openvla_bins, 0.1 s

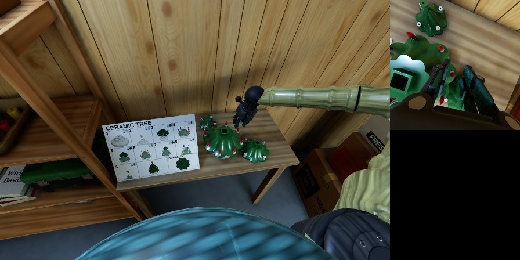R 243 -41 957, -6 45 89, 98 -16 15, 32. Base. Head -19 49. Camera 847, 0 -65 -76

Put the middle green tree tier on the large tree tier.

131 129 125 126 136 137 104 128 128 128 128 128
